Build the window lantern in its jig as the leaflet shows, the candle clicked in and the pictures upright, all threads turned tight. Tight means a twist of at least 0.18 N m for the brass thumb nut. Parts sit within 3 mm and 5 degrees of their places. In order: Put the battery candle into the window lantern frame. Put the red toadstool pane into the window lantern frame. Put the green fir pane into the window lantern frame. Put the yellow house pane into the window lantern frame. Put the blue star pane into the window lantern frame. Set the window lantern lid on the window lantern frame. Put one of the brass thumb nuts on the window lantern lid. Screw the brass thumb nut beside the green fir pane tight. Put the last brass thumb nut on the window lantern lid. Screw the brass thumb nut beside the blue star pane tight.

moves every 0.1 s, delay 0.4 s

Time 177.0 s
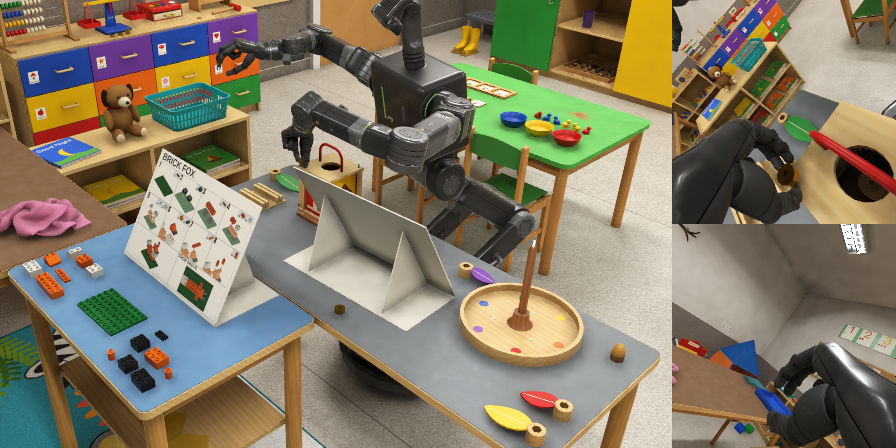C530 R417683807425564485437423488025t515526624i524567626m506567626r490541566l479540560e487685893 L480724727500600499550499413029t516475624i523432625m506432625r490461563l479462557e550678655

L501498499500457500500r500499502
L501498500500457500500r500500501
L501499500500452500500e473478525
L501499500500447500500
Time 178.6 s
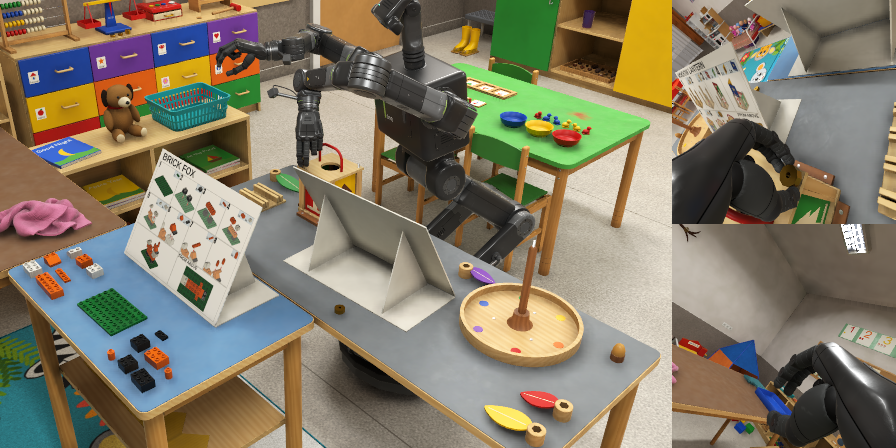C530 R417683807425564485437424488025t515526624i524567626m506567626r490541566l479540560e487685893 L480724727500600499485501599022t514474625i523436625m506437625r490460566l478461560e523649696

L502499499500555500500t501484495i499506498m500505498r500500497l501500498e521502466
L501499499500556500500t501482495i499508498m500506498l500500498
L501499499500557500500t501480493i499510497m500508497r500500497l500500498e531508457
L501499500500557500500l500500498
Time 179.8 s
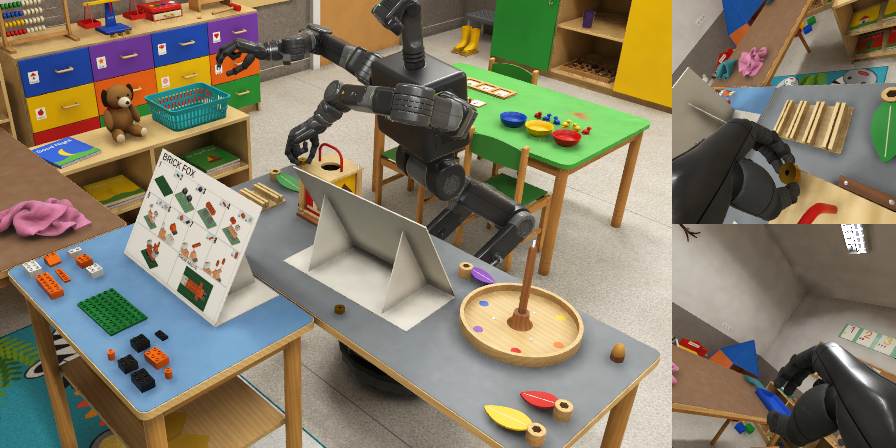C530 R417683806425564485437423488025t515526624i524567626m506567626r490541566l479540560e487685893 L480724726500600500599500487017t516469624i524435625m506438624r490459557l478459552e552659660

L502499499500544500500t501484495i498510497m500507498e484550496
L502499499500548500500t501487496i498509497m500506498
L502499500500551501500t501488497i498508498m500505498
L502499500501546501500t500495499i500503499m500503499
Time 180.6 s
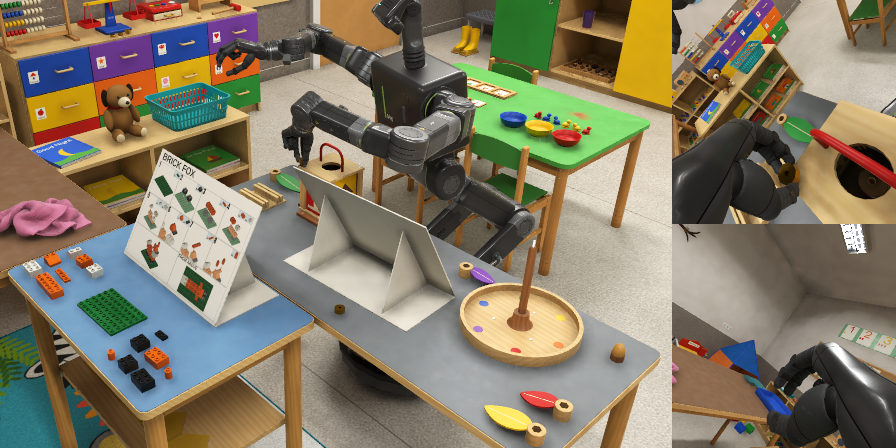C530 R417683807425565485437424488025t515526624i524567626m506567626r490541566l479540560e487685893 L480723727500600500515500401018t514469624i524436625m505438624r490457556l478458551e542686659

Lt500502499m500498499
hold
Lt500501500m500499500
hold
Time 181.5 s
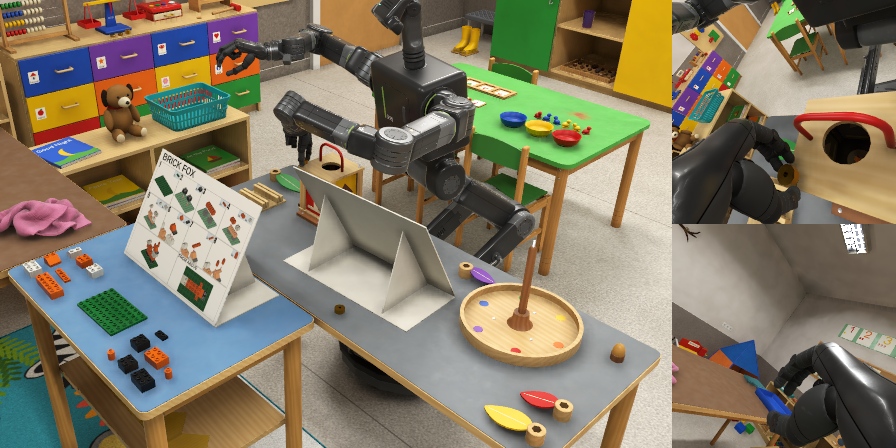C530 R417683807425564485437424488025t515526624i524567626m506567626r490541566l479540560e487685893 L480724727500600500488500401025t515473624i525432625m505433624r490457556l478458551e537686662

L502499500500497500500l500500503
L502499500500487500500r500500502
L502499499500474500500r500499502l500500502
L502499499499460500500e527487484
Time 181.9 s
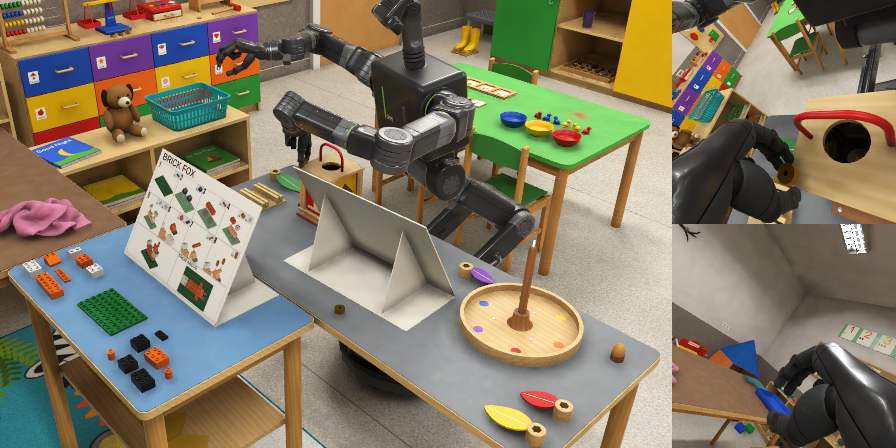C530 R417683807425564485437424488025t515526624i524567626m506567626r490541566l479540560e487685893 L480724727500600500488500401027t514474625i524432625m506432625r490460562l479461556e537686662

L502499500500452501500
L502498500500453501500r500500501e526472490
L502498500501456500500
L501498500501458500500e512470501
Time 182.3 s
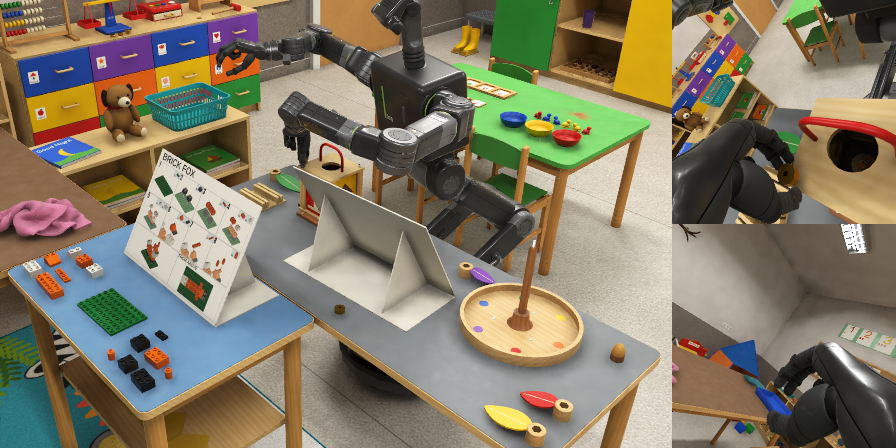C530 R417683807425564485437424488025t515526624i524567626m506567626r490541566l479540560e487685893 L480724727501600500515500401028t515475624i524432625m506431625r490460565l478461559e544684658

L501499500500459500500
L501499501500459500500e497471510
L501499501500457500500
L501499500500456501500
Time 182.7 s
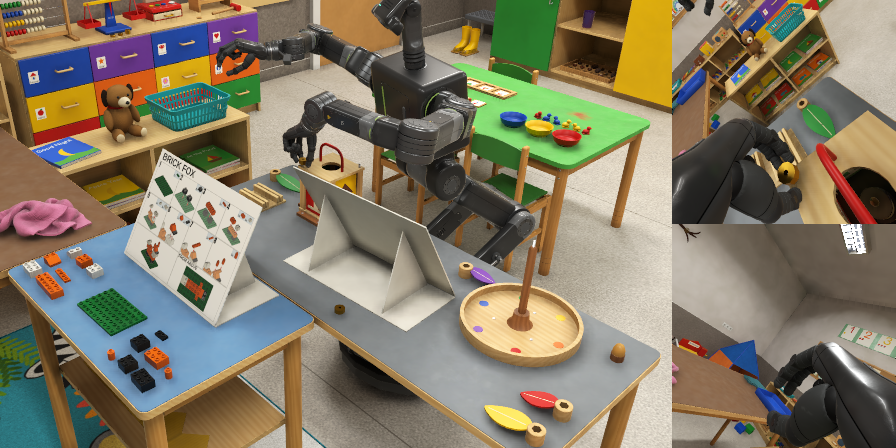C530 R417683807425564485437423488025t515526624i524567626m506567626r490541566l479540560e487685893 L480724727500600500573499432028t515475624i524432625m506431625r490460566l478460559e553672655

L501499500500452501500e474479524
L501499500500449500500
L501498500500446500500e463479539
L501499500500444500500
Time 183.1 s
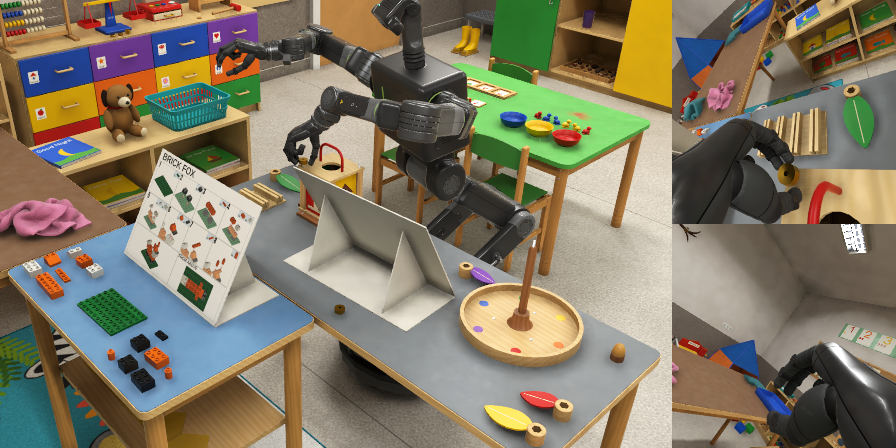C530 R417683807425564485437424488025t515526624i524567626m506567626r490541566l479540560e487685893 L480724727501600500599499486028t515475624i524432625m506431625r490460566l478460559e549662660

L501499499500444500500e465489542
L501500499500445499500t500498500i500501500m500501500
L502499500500445499500t500495500i500504500m500505500e472499538
L502500501500446499500t500499500i500504500e479493538
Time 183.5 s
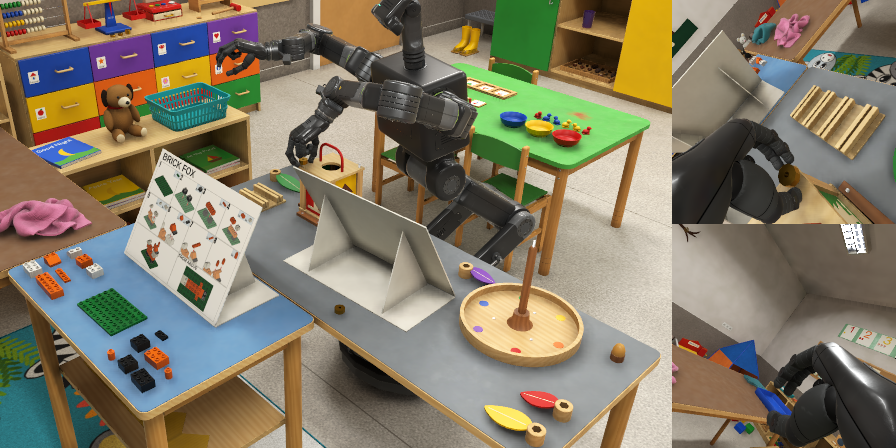C530 R417683807425564485437424488025t515526624i524567626m506567626r490541566l479540560e487685893 L480724727500600500583500556028t515475624i524432625m506431625r490460566l478460559e535654675

L502499500500453499500i500504500m500505500e488485536
L501498500500465500500t501495499i500501500m500500499e493487528
L501499500500489500500t501487497i499503499m500503498r500499498l501500498
L502499499500513500500t502478494i499508498m500507497r500500497
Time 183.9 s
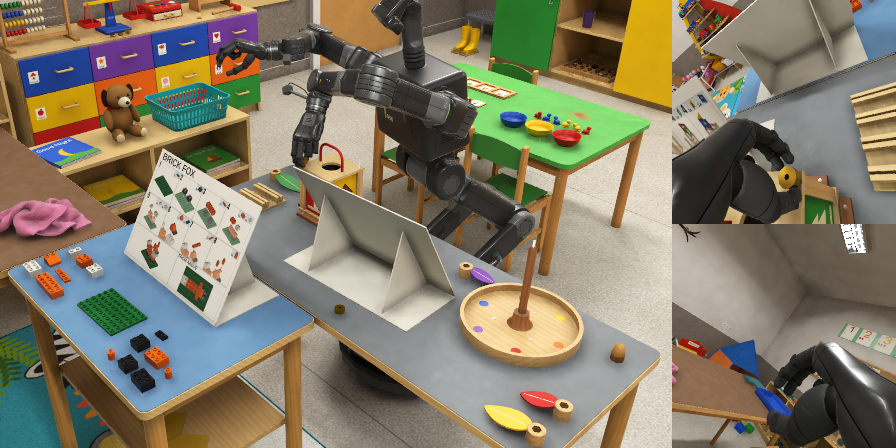C530 R417683807425564485437424488025t515526624i524567626m506567626r490541566l479540560e487685893 L480724727500600500518500598025t514474625i524434625m506434625r490460566l478460559e524652691

L502499499501534500500t502477493i498510497m500509497r500500497l501500497
L502499499501547500500i499511496r500500497
L502499499500554500500i498511496m500508497r500500497l501500498
L501499499500557500500r500500497l500500498
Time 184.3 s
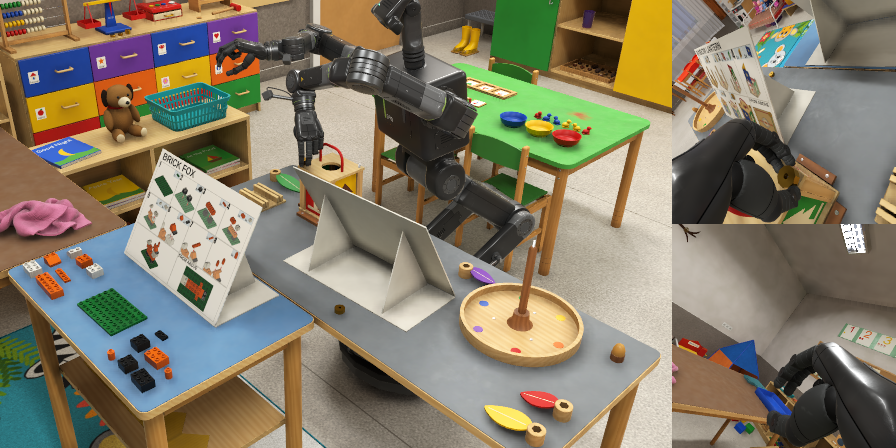C530 R417683807425564485437424488025t515526624i524567626m506567626r490541566l479540560e487684893 L480724727500600500483500599019t515471624i524436625m506437624r490460565l479460558e524648696

L501499500500557500500t500480493i498510497r500500497l500500498
L502499500500557500500t500481493m500507497l500500498
L502499500500557500500t500482494i499509497r500499497l500499498e536517457
L502499500500557500500l500499498
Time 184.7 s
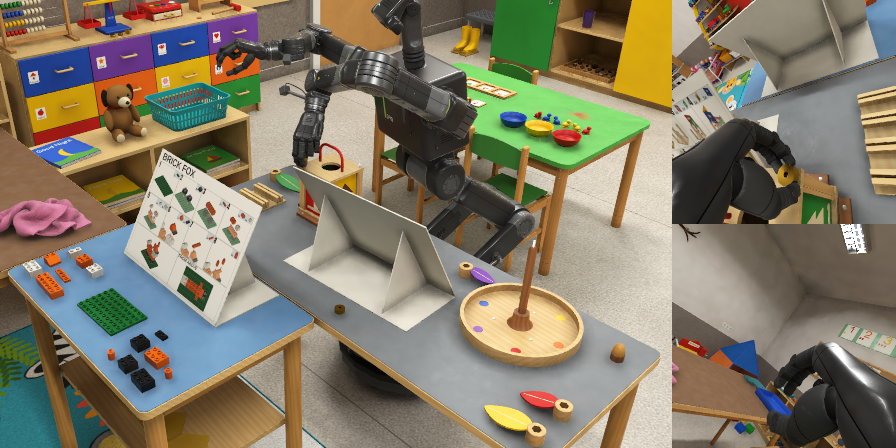C530 R417683807425564485437424488025t515526624i524567626m506567626r490541566l479540560e487685893 L480724727500600500548500588017t516469624i524437625m506438624r490460561l479460556e532648683

L502498500501553501500l500499498e533521468
L502499500501547501500t500484494r500499499
L501499500501543501500
L501498500501541500500
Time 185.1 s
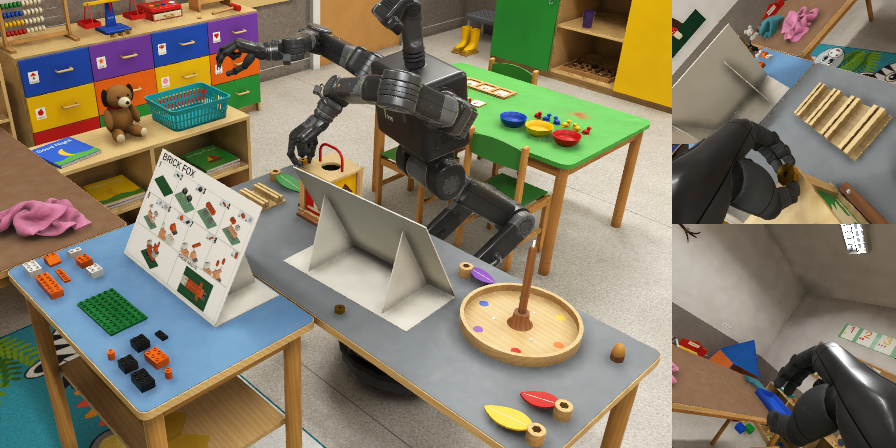C530 R417683807425564485437424488025t515526624i524567626m506567626r490541566l479540560e487685893 L480724727501600499597499525017t516469624i524437625m506438624r490460558l479460553e546655666

L501498500501540500500t500481494i498510497m500508497r499499499l500499499
L501498500501540501500t500480494i498511497m500509497e493544490
L501499499500542501500t500480493r499499499e486552493
L501499498500545500500r500499500
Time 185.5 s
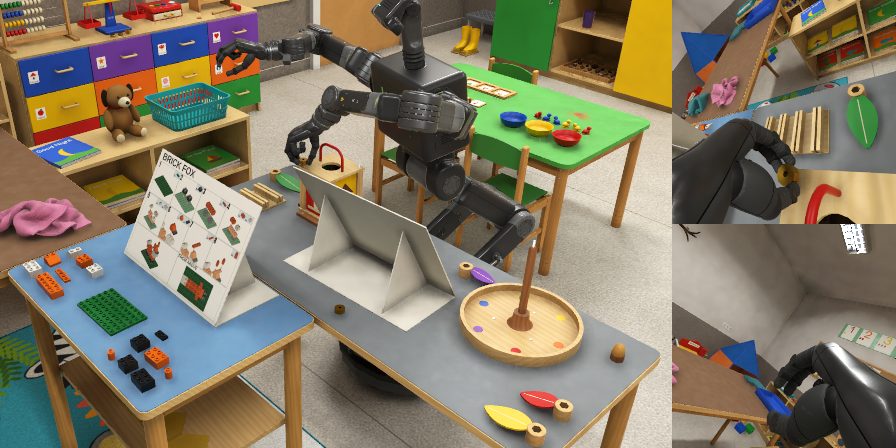C530 R417683807425564485437424488025t515526624i524567626m506567626r490541566l479539560e487685893 L480724727500600499592499460017t516469624i524437625m506438624r490459557l478459551e554663658

L501499500500549500500t500483495i498510497m499508497
L502499500500548500500t500491497i499506498m500505498
L502498500500540501500t500499500i500501500m500501500r500501500
L502498500500527501500t500501500i500499500m501499500
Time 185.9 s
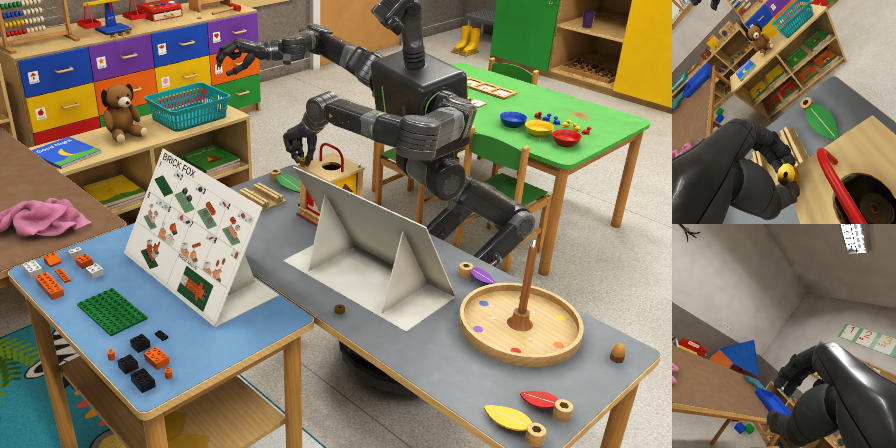C530 R417683807425564485437424488025t515526624i524567626m506567626r490541566l479539560e487685893 L480724727500600500553500415016t515469624i524437625m506437625r490458556l478458551e549680655

L502499500500512500500t500501500i500498500m500498500
L502499499t500501500i500497500m500498500
Lt500502500i500497500m500497500
L501499499500500500500t500502500i500497500m500497500
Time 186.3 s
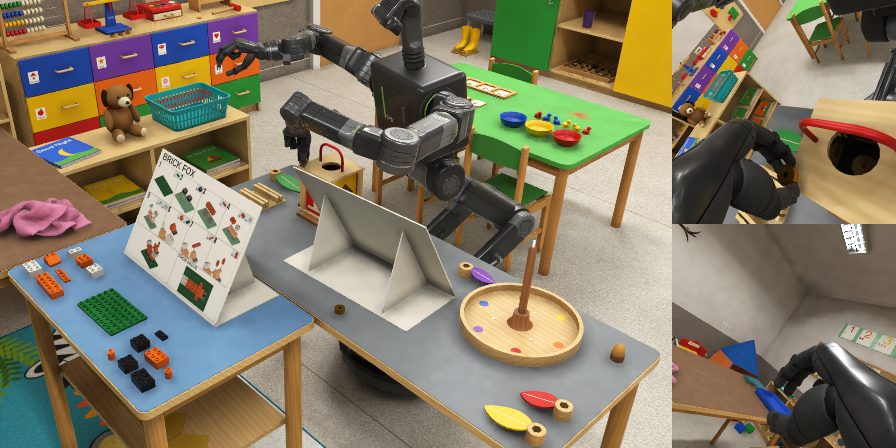C530 R417683807425564485437424488025t515526624i524567626m506567626r490541566l479540560e487685893 L480724727500600500494500400019t515471624i525437625m506437625r490458556l478458550e538686661

Le500496501
hold
L501499500t500501500r500500503l501502502
Li499500500r500501503l501502505
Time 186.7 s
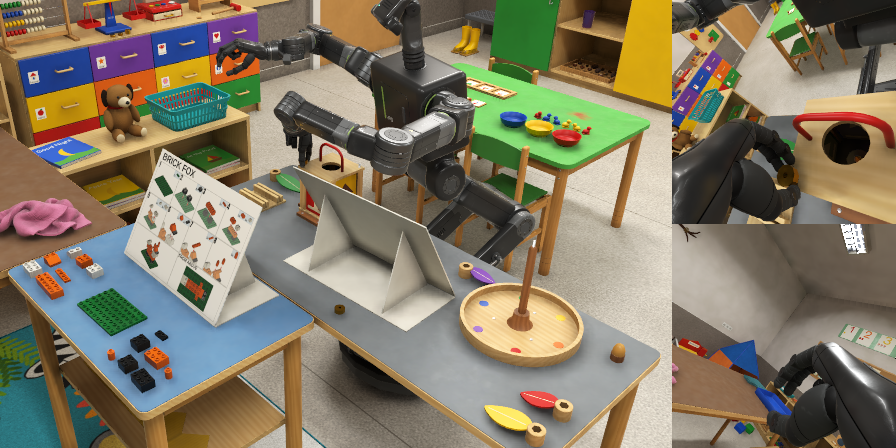C530 R417683807425564485437423488025t515526624i524567626m506567626r490541566l479539560e487685893 L480724727500600500488500401024t515472624i525433625m506433625r490458556l478458550e538686662

Lt500501500r500501507l500501504
Ll500501506
L502498500
Lr500500502l501501504
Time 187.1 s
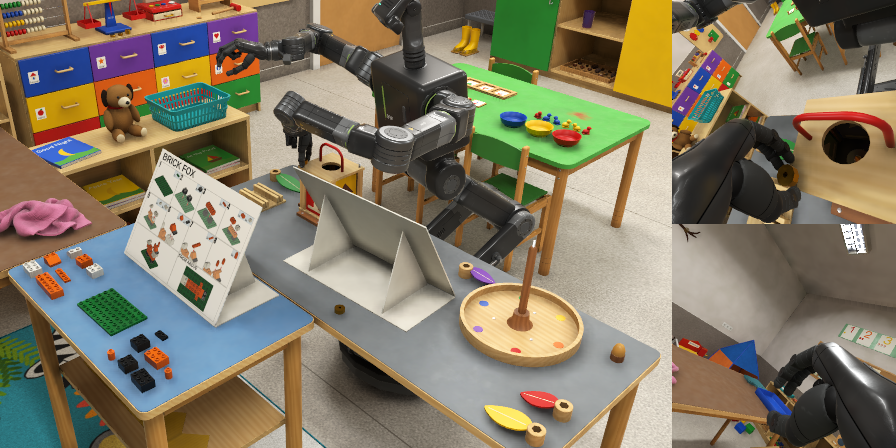C530 R417683807425564485437424488025t515526624i524567626m506567626r490541566l479539560e487685893 L480724727500600500488500401027t515474624i525432625m506432625r490458558l478459552e538685662

Lr500500502
Lm500499500r500500502
hold
L501499499500499500500
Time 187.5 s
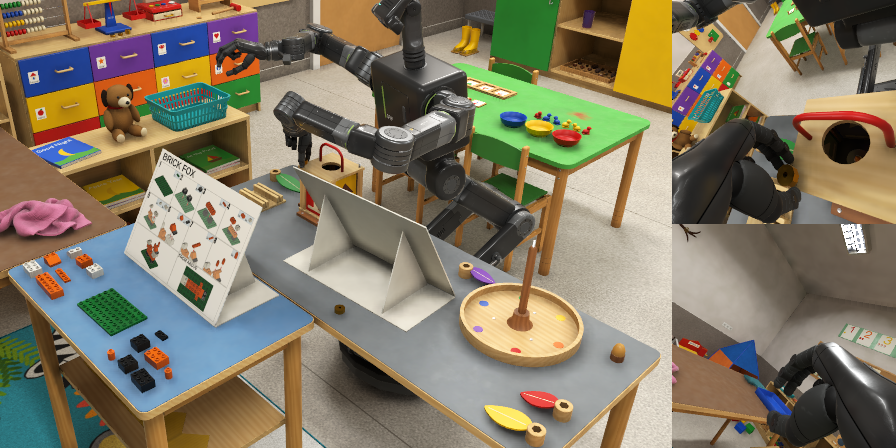C530 R417683807425564485437424488025t515526624i524567626m506567626r490541566l479540560e487685893 L480724727500600500488500401027t514474624i524432625m506432625r490459564l478461558e538685662

L501499499500490500500
L502499500500478500500
L502499499499464501500
L502499499499453501500e530482484
L502499500500451500500e529475487
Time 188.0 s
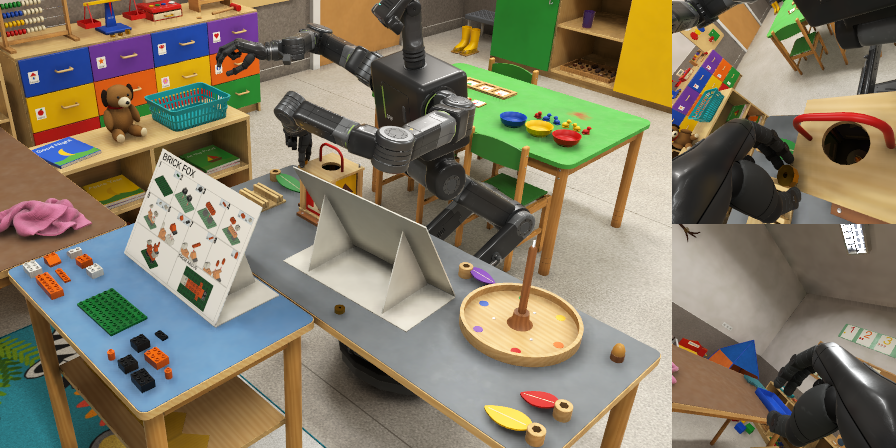C530 R417683807425564485437424488025t515526624i524567626m506567626r490541566l479540560e487685893 L480724727501600500493500400028t514474624i524432625m506431625r490459566l479461560e539685661

L501499500501455500500e520471495
L501499500501458501500
L501499500501459501500
L501498500501459500500e500469510
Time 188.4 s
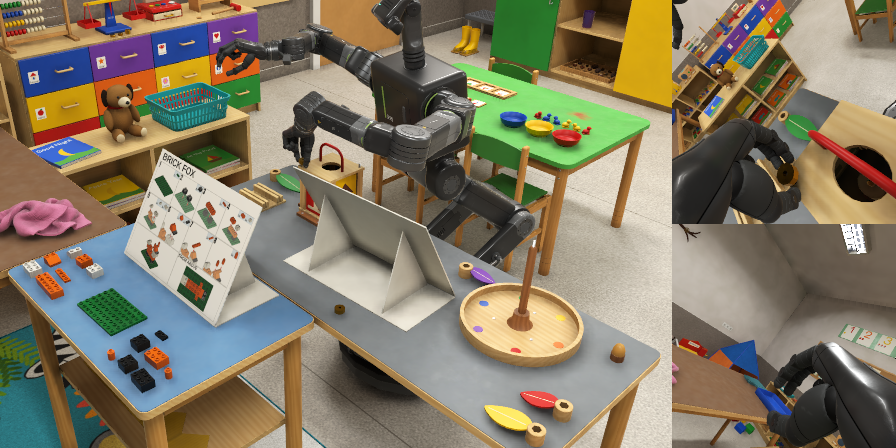C530 R417683807425564485437424488025t515526624i524567626m506567626r490541566l479540560e487685893 L481724727500600499551499414028t514474624i524432625m506431625r490459566l479461560e550679655

L501499500500458500500
L501499500500457500500
L501499500500454500500e476480522
L501499499500449500500
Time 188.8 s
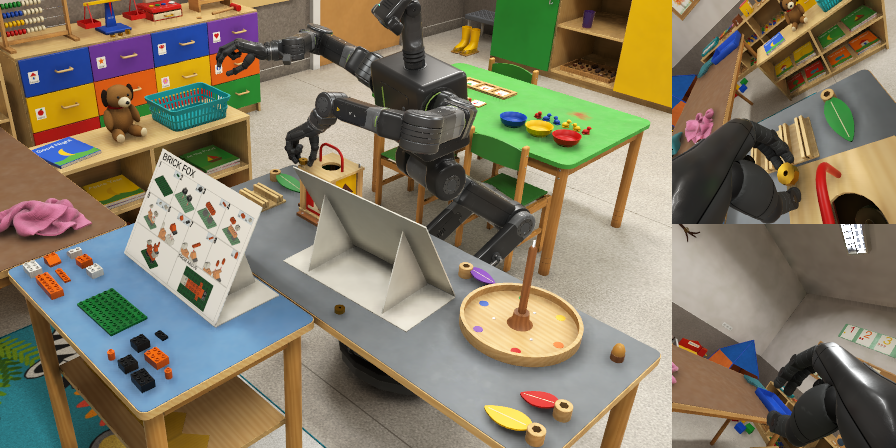C530 R417683807425564485437423488025t515526624i524567626m506567626r490541566l479540560e487685893 L480724727500600500591500458028t514474624i524432625m506431625r490459566l479461560e553667656

L501499500500446500500e463480537
L500498500500445500500
L501498500499444500500e463486544
L502499500499445500500
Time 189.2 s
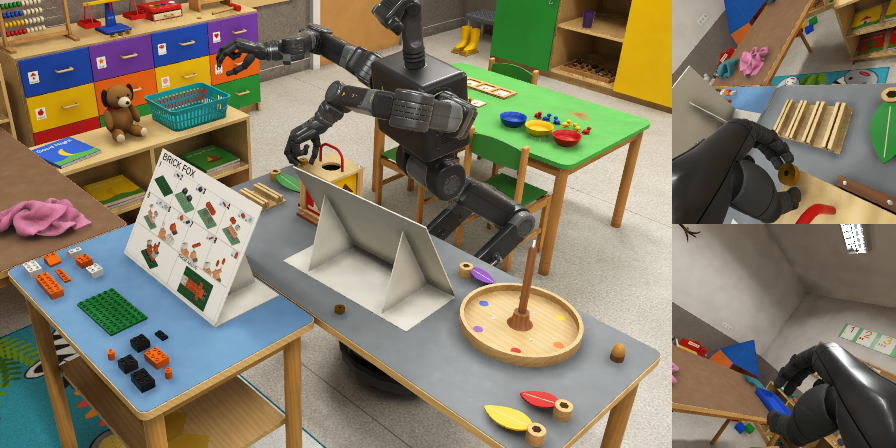C530 R417683807425564485437424488025t515526624i524567626m506567626r490541566l479540560e487685893 L481724727501600500597499523028t514474624i524432625m506431625r490459566l479461560e544658665

L502499500500444500500t501495500i500505500m500505500e471498538
L502500500501445499500t501500500e476499536
L502499500500451499500i500505500e485489536
L501499500500461499500t501496499i500500499m500500499e492485532
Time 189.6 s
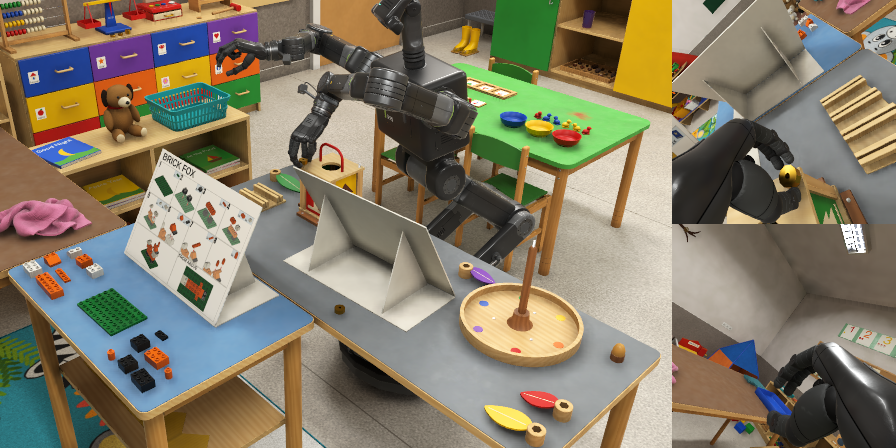C530 R417683807425564485437423488025t515526624i524567626m506567626r490541566l479539560e487684893 L480724727499600500551501586028t514475624i524432625m506431625r490459566l479461560e530652682

L501499500500481500500t501488498i499502499m500502499r500500499l500500498
L502499500500506500500t502480495i499506498m500506498r500500497
L502499499501528499500t502481494i499508498m500507498l501500497
L502499499501544499500t501486496i499508498m500504499r500500497l501499497
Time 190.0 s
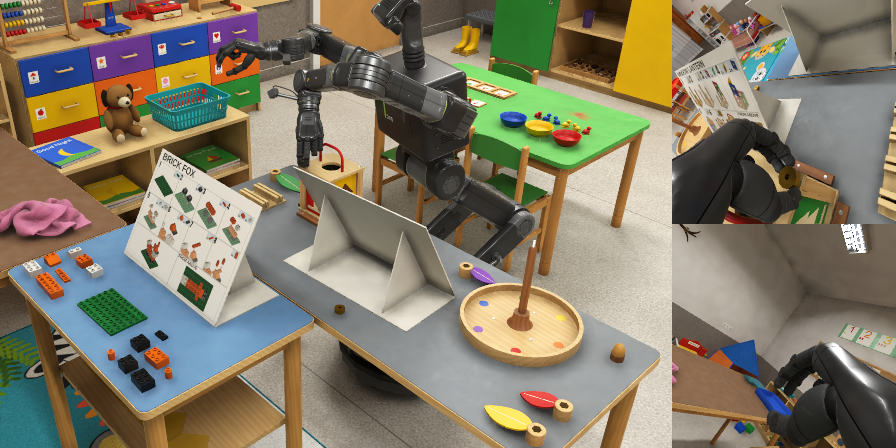C530 R417683807425564485437424488025t515526624i524567626m506567626r490541566l479539560e487685893 L480724727500600500484500599023t515474624i524437625m506436625r490459566l479461560e523649696

L502499499500553500500t501484495i499509497m500504498r500500497
L502499499500556500500t501482494i498511497m499505498l500500498
L502499500501557500500t501481493m499506497r500500497l500500498
L502499500501558500500t501479493i498513496m500507497l500500498e534511455
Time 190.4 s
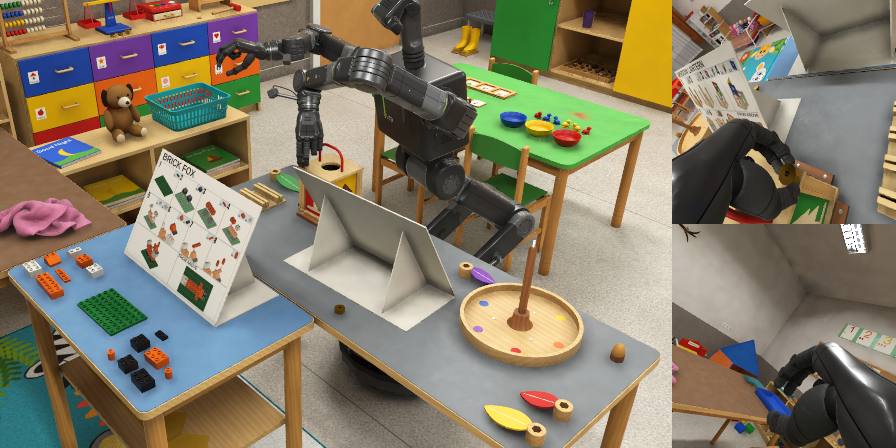C530 R417683807425564485437424488025t515526624i524567626m506567626r490541566l479540560e487685893 L480724727500600500515500599017t516469624i524436625m506438624r490460563l479461556e527647693

L502499500500557500500t500480493r500499497l500499498
L502499501500557500500e536520459
L502499501501554500500
L502499500501549501500t501481494r499499498l500499498
